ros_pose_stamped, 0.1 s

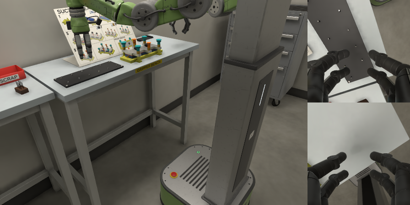R 450 -278 956, 0 0 -100, -59 -81 0, 40, tips 19 -28 147, 18 28 147, -18 28 146, -18 -28 147. L 457 374 975, 0 0 -100, -91 41 0, 32, tips 18 24 147, 18 -24 147, -18 -24 146, -18 24 147. Base. Camera -385 821 1258, 60 -62 -51, -72 -69 -2
right_pose: {position: {x: 0.4495, y: -0.2775, z: 0.9559}, orientation: {x: 0.950, y: -0.311, z: -0.001, w: 0.001}}
right_gripper: {position: 0.0398}
right_thumb: {thumb_x: 0.0189, thumb_y: -0.0283, thumb_z: 0.1468}
right_index: {index_x: 0.0184, index_y: 0.0275, index_z: 0.1469}
right_middle: {middle_x: -0.0184, middle_y: 0.0279, middle_z: 0.1463}
right_ring: {ring_x: -0.0184, ring_y: -0.0279, ring_z: 0.1468}
left_pose: {position: {x: 0.4566, y: 0.3743, z: 0.9752}, orientation: {x: 0.543, y: -0.840, z: 0.001, w: 0.000}}
left_gripper: {position: 0.0315}
left_thumb: {thumb_x: 0.0183, thumb_y: 0.0238, thumb_z: 0.1469}
left_index: {index_x: 0.0184, index_y: -0.0238, index_z: 0.1465}
left_middle: {middle_x: -0.0184, middle_y: -0.0236, middle_z: 0.1462}
left_ring: {ring_x: -0.0184, ring_y: 0.0240, ring_z: 0.1467}
base: {forward: 0.0000, left: 0.0000, turn_left: 0.000}

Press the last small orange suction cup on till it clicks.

finished: true
